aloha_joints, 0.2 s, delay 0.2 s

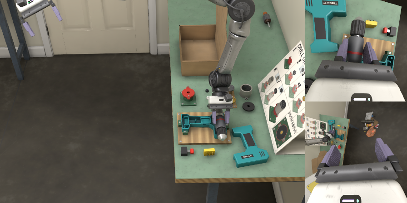R joints 73 30 -59 130 73 -82 -124, 409 -7 606, 26 57 -78, 65 -70 -29, 94. L joints -26 68 -49 85 -64 -37 -26, 183 578 91, 67 23 -71, 33 -94 1, 42. Torso joints 624. Base. Camera 1435 746 1453, -66 -25 -71, -32 95 -3
[-0.460, 1.190, -0.852, 1.483, -1.111, -0.647, -0.460, 0.44, 1.267, 0.523, -1.034, 2.274, 1.272, -1.435, -2.159, 1.00, 0.624, 0.000, 0.000, 0.000]

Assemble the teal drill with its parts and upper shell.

[-0.459, 1.189, -0.853, 1.477, -1.118, -0.643, -0.454, 0.34, 1.267, 0.523, -1.034, 2.273, 1.271, -1.435, -2.159, 1.00, 0.624, 0.000, 0.000, 0.000]
